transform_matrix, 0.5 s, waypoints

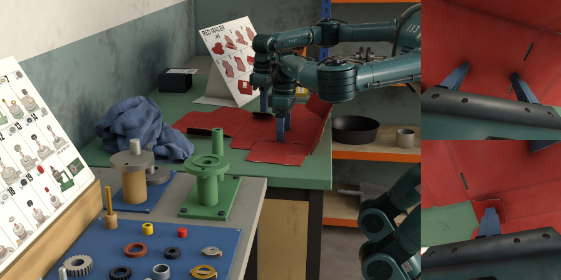R 537 -22 39, 0 0 -100, 9 100 0, 0. L 458 126 15, 0 0 -100, 8 100 0, 88. Base. Camera 310 1572 523, 23 -91 -34, -97 -24 -3
right matrix: -0.996 0.092 0.004 0.537 0.092 0.996 -0.005 -0.022 -0.004 -0.004 -1.000 0.039; gripper: 0.000
left matrix: -0.997 0.080 0.002 0.458 0.080 0.997 0.000 0.126 -0.002 0.000 -1.000 0.015; gripper: 0.088
base: 0.000 0.000 0.000

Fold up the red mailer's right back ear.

right matrix: -0.996 0.091 0.004 0.539 0.091 0.996 -0.002 -0.024 -0.004 -0.002 -1.000 0.039
left matrix: -0.997 0.080 -0.003 0.458 0.080 0.997 -0.003 0.126 0.003 -0.003 -1.000 0.004
